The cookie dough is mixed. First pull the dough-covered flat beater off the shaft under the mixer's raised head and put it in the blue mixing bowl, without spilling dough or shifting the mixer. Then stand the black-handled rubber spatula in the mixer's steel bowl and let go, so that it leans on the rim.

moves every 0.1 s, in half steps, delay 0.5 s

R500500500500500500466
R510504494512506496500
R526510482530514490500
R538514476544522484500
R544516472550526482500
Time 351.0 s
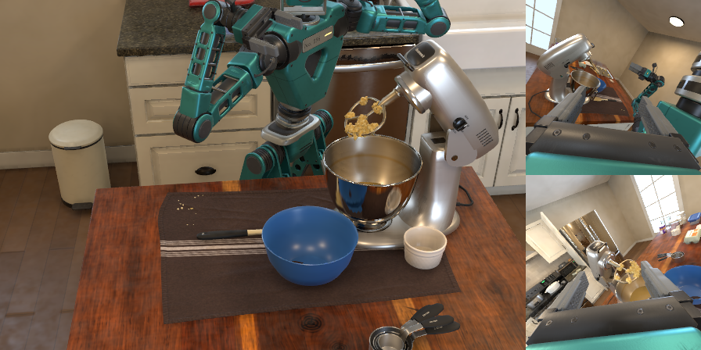C534 R517667649581507441443534425094e454732662 L584667750465507407410469531094e644723817

R546520472554528482500
R546520472554528480500
R546520474554528480500
R546520474554526480500
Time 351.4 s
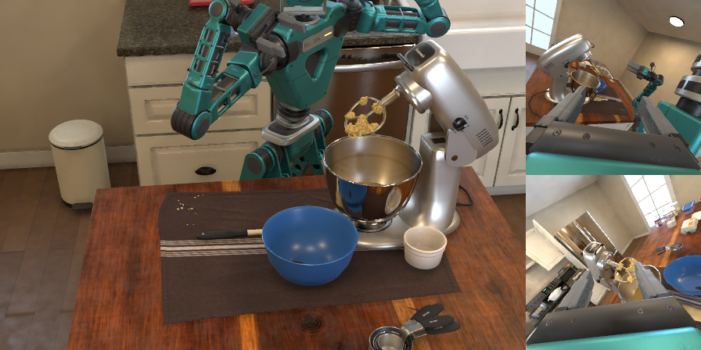C534 R521668646577512437440548436069e453729662 L584667750465507407410469531094e644723817

R546520474556526480500
R546518476556528480500
R548518478554528480500
R548518478554528480500
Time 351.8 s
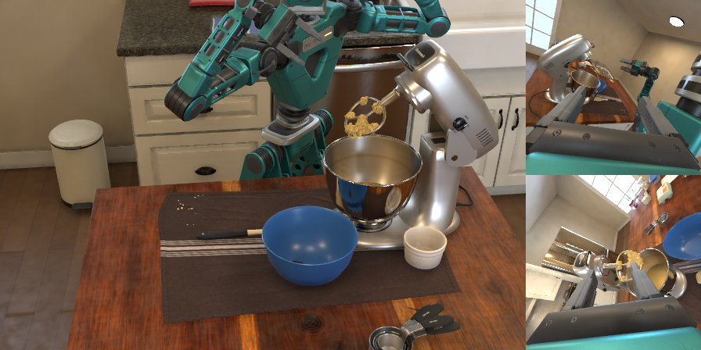C534 R531672640566529430439575474060e450715662 L584667750465507407410469531094e644723817

R548520478554526480500e534444498
R548518478554526480500e538454494
R550518480554528480500
R550516480554528480500
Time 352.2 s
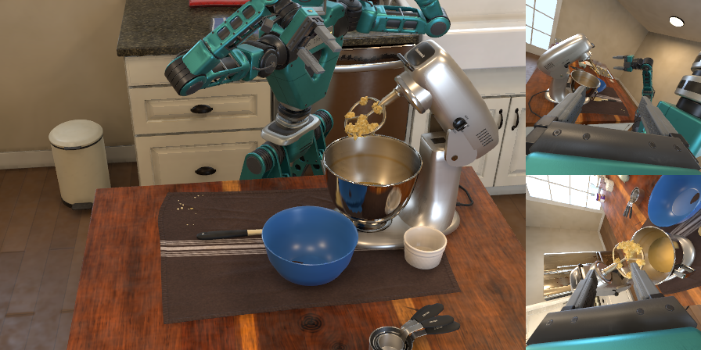C534 R541676634557550434450584520060e452697662 L584667750465507407410469531094e644723817

R550516480554526480500
R550516480552526480500
R546514482548524484500
R538510486540520486500
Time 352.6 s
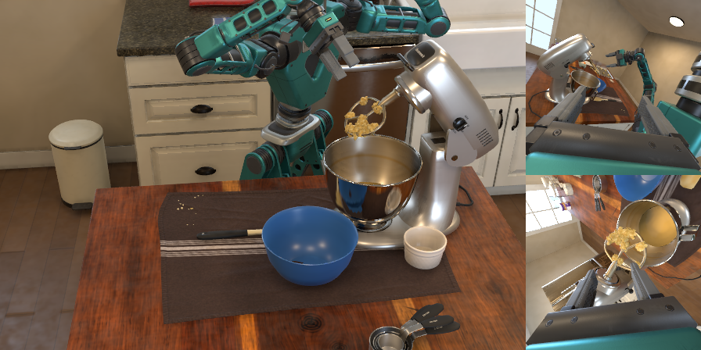C534 R552681629553567447470573562060e459684662 L584667750465507407410469531094e644723818

R524506492524512490500
R508502496510504496500
R500500500
hold
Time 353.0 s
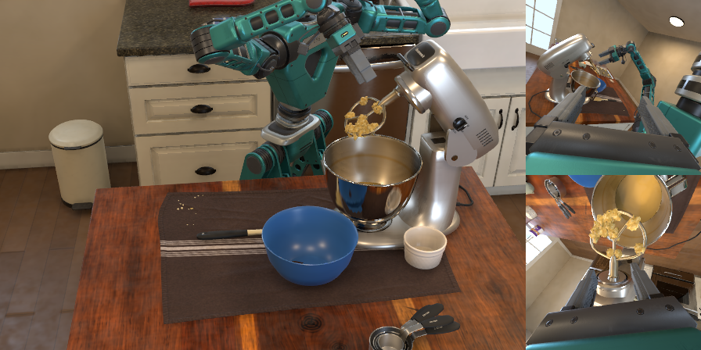C534 R563684625554577466495543590060e468676661 L584667750465507407410469531094e644723818

R500500500498500500484
R510510496e508506494
R526526490500500504500
R536538484500500510500
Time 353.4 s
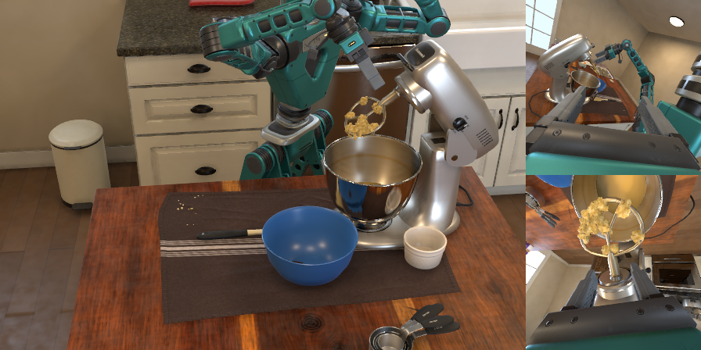C534 R567685624556579475504528596060e474673660 L584667750465507407410469531094e644723818

R540540484500500514500
R530536488500502516500
R518530490500506520500
R510518494500506516500
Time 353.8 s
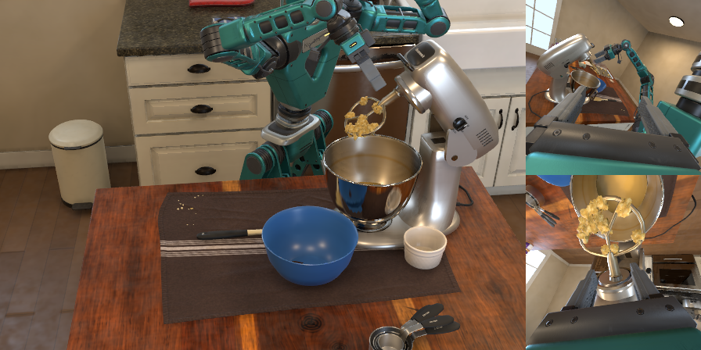C534 R569687623556579474504529596055e474674660 L584667750465507407410469531094e644723817

R504506498500502508500
hold
R498500500500500500460
R500500500500500500460
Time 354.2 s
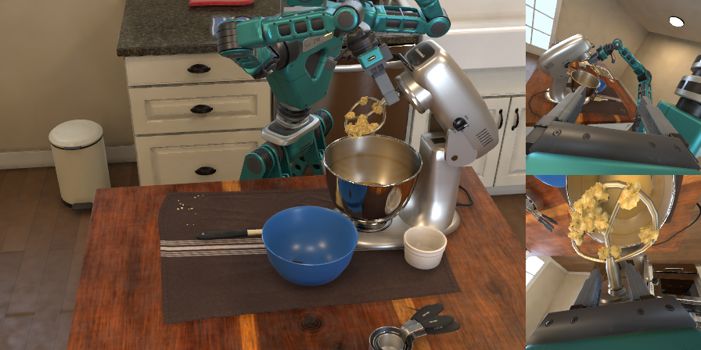C534 R576695620546585474501529596044e484671659 L584667750465507407410469531094e644723817

R500500500500500500460
R500500500500500500461
hold
hold
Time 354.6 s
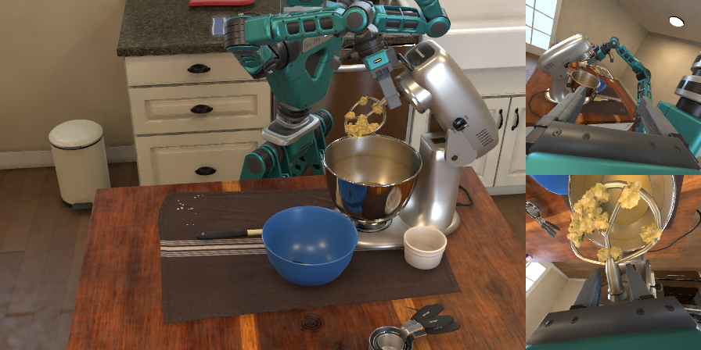C534 R577697620541587473501529596044e489669660 L584667750465507407410469531094e644723817

hold
hold
R496504498500502506500
R490508496500504512500
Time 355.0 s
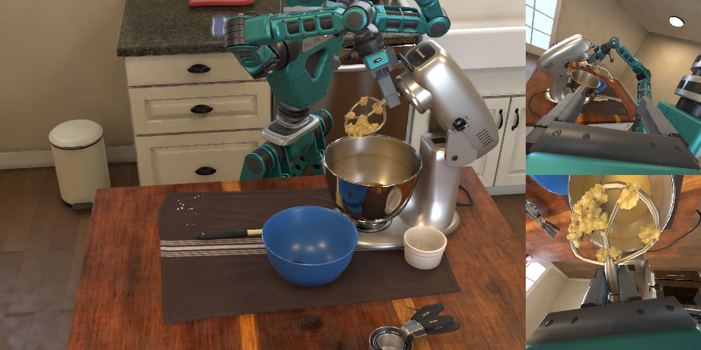C534 R577697620541587473501529596023e489669660 L584667750465507407410469531094e644723817

R486512496500504516500
R476516494500506524500
R470520494502508532500
R468524492502510536500
R468524492502508536500
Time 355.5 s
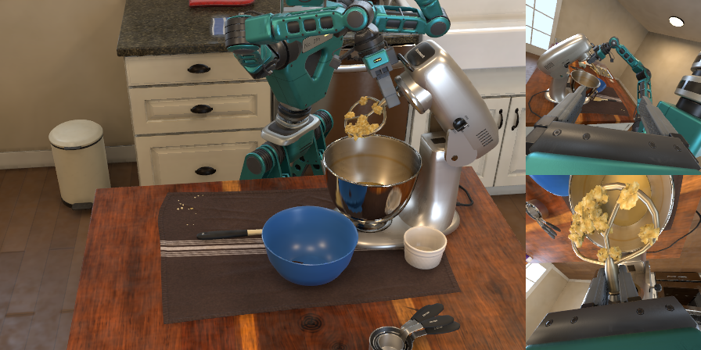C534 R577697620539588473502529596022e489669660 L584667750465507407410469531094e644723817

R466524492502508536500
R464528492502506528500e520500498
R472526492
R474522494
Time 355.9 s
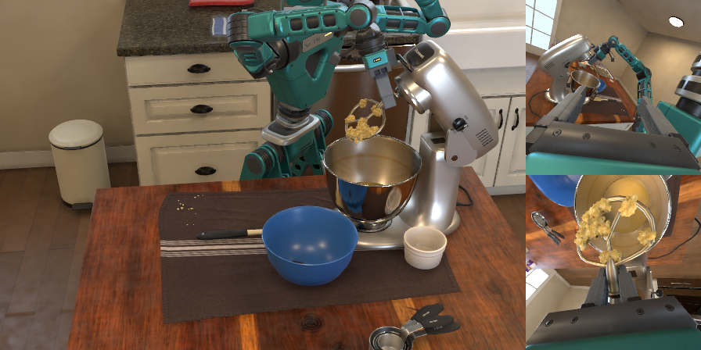C534 R574698620531591471502529596022e490667661 L584667750465507407410469531094e644723817

R476514496
R486506498
R496502500
hold
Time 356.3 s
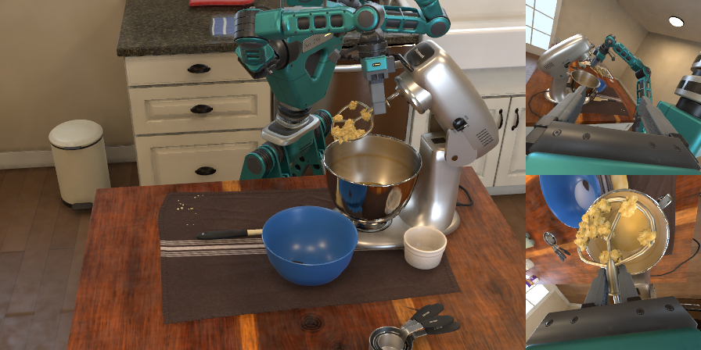C534 R568702618513595471501529596022e494666662 L584667750465507407410469531094e644723817

hold
hold
hold
R500498500
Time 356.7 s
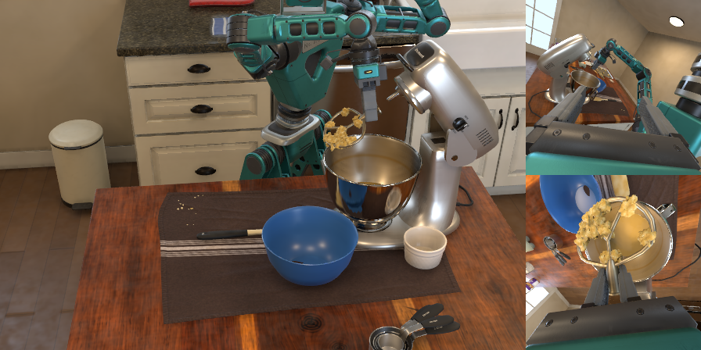C534 R564705617513595471501529596022e490668660 L584667750465507407410469531094e644723817

R500496500
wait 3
R482500482498490502500
R464504460498478502500
R452512446498470500500
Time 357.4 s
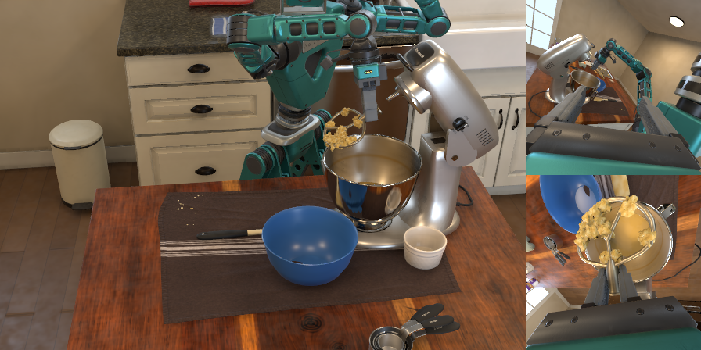C534 R564705617513595471501529596022e490668660 L584667750465507407410469531094e644723817

R449522440496468500500
R449534440496468502500
R449544442496466502500e466546482
R451556444496468502500e468550482
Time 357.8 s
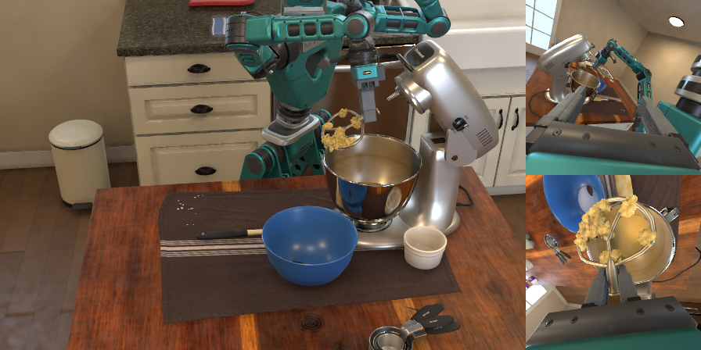C534 R561705615514595471496530595022e489668660 L584667750465507407410469531094e644723817

R452564446496470502500
R454568450496472502500
R458570452496474500500
R462574456496474500500
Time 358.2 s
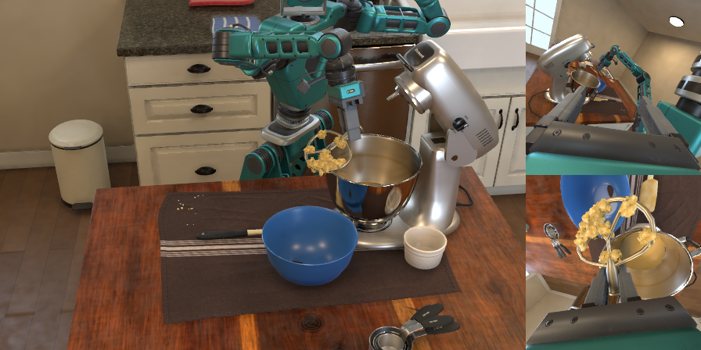C534 R550711602521594474473531591022e481676657 L584667750465507407410469531094e644723817

R464574460496476502500
R472560468496482502500
R480542478498488500500
R490520490498494500500
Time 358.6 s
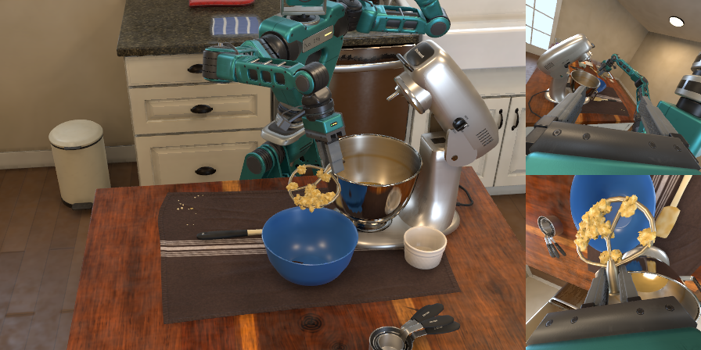C534 R540726590526594477453533582022e475686654 L584667750465507407410469531094e644723818

R496506498
hold
hold
R506524500
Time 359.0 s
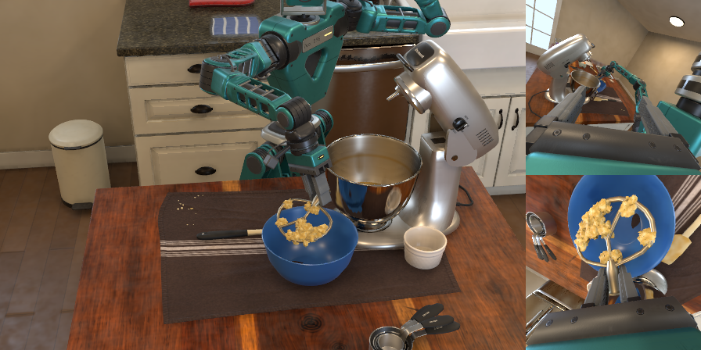C534 R533740582529593480440535572022e473693652 L584667750465507407410469531094e644723818

R510554502500500500500
R514578502
R514586502502500498500e514508494
R512574504e516500496
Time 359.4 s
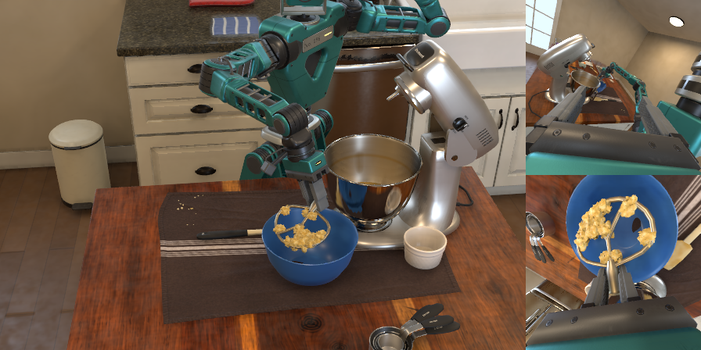C534 R532742581530593480439535571022e473694652 L584667750465507407410469531094e644723818

R508554506e514498496
R508542508e510500498
R508532506500500500526e510500498
R504518504
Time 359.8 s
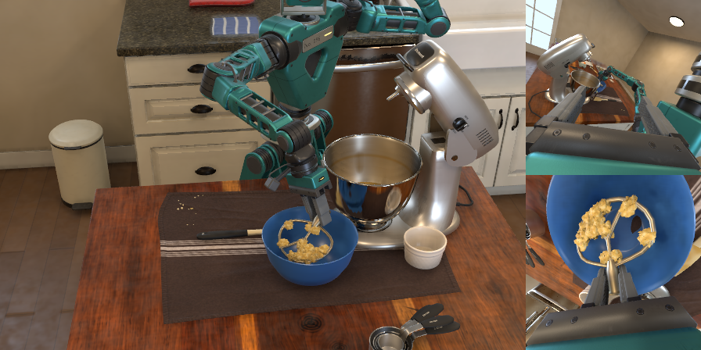C534 R535755581530593480439535571022e474696651 L584667750465507407410469531094e644723818

hold
hold
hold
hold
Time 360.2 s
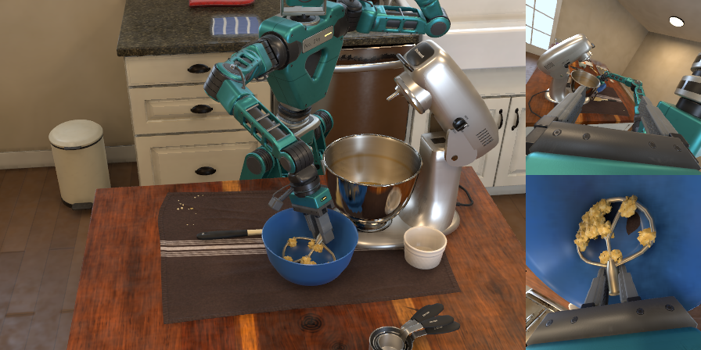C534 R537768583531593481439535572022e477697650 L584667750465507407410469531094e644723817

hold
hold
hold
hold
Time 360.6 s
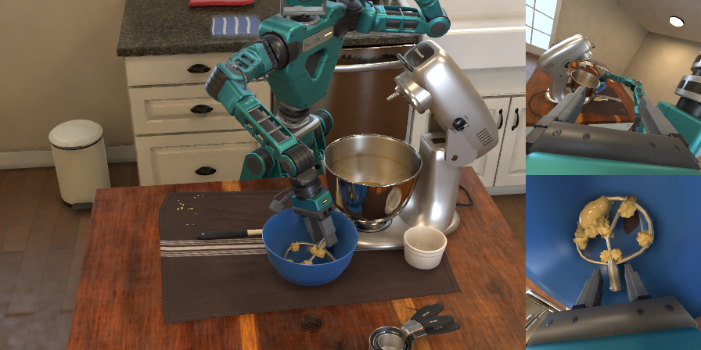C534 R537769583531593481439535572044e478697650 L584667750465507407410469531094e644723817

R498502500
hold
R500502500
hold
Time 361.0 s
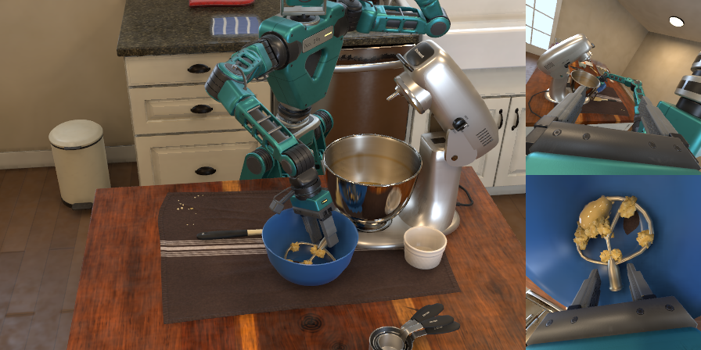C534 R537769583531593481439535572048e478697650 L584667750465507407410469531094e644723817

hold
R492472504
R486442508500502498500
R486416510504506496500
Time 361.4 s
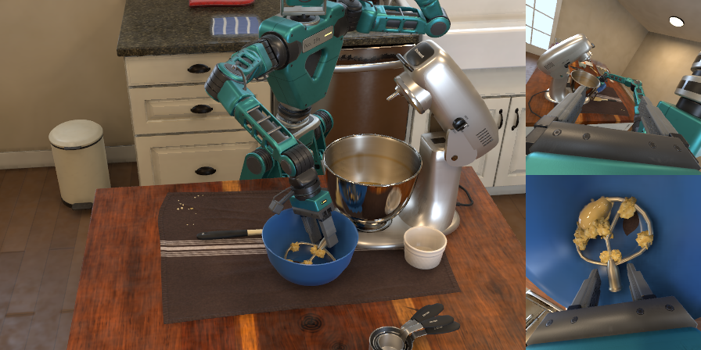C534 R537769583531593481439535572048e478697650 L584667750465507407410469531094e644723817

R482406510510510496508
R456422516516514492500
R424450523520518490500
R402478527520518488500
